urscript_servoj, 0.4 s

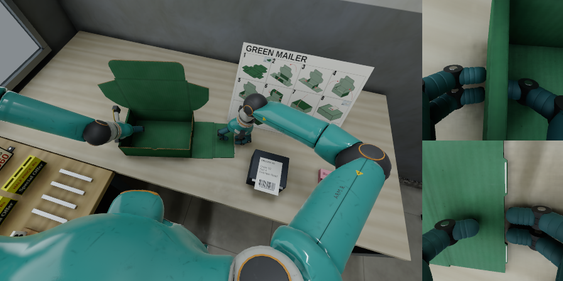R joints 73 63 -73 96 -91 65 -46, 480 -210 3, 0 22 -98, 4 -98 -22, 25, tips 0 -22 130, 12 21 130, -12 21 129. L joints 100 59 -116 120 -149 56 26, 496 185 16, 58 -1 -82, 4 -100 5, 7, tips 0 11 128, 12 -13 130, -12 -14 130. Torso joints 463. Base. Camera 99 -154 706, 47 3 -88, 8 -100 1
servoj([1.2798, 1.1013, -1.2741, 1.6741, -1.5818, 1.1368, -0.7970]) # right
rq_move(204) # right
set_thumb([0.000, -0.022, 0.130]) # right
set_index([0.012, 0.021, 0.130]) # right
set_middle([-0.012, 0.021, 0.129]) # right
servoj([1.7442, 1.0217, -2.0237, 2.0935, -2.6034, 0.9710, 0.4582]) # left
rq_move(241) # left
set_thumb([0.000, 0.011, 0.128]) # left
set_index([0.012, -0.013, 0.130]) # left
set_middle([-0.012, -0.014, 0.130]) # left
set_torso([0.463])
set_base([0.000, 0.000, 0.0000])

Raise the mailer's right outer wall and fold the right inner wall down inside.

servoj([1.2939, 1.0976, -1.2646, 1.6897, -1.5787, 1.1416, -0.7758]) # right
rq_move(202) # right
set_index([0.012, 0.021, 0.131]) # right
set_middle([-0.012, 0.021, 0.131]) # right
servoj([1.7007, 0.9952, -2.0234, 2.0812, -2.6892, 1.0216, 0.5074]) # left
rq_move(246) # left
set_thumb([0.000, 0.010, 0.128]) # left
set_index([0.012, -0.012, 0.130]) # left
set_middle([-0.012, -0.011, 0.130]) # left
set_torso([0.461])
set_base([0.000, 0.000, -0.0002])
